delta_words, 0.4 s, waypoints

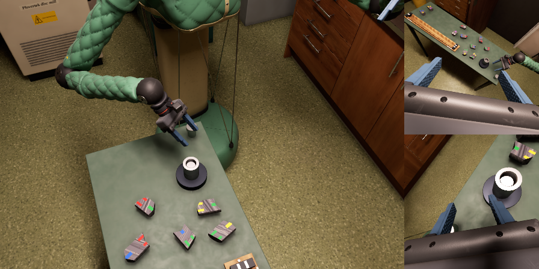R -44 1006 741, 60 74 -30, -45 0 -89, 64. L 367 502 748, -56 62 -55, -71 -3 70, 110. Camera 1125, 0 80 59, 100 0 0

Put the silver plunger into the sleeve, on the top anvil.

R left 2 down 31 away 89 ccw 22 L down 1
